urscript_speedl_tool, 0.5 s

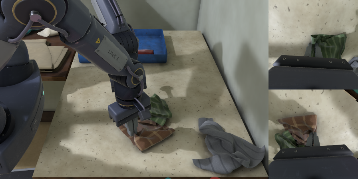R -6 582 592, 7 99 9, -83 11 -55, 2. L -8 596 727, 11 99 -8, 99 -10 5, 11. Base. Camera 611, 0 59 81, 100 0 0

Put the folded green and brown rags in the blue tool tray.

speedl(in_tool([0.000, 0.001, 0.002, -0.02, 0.06, 0.00]), a=5) # right
rq_move(163) # right
speedl(in_tool([0.000, 0.000, 0.000, 0.00, 0.00, 0.00]), a=5) # left
rq_move(238) # left
set_base([0.000, 0.000, 0.000])
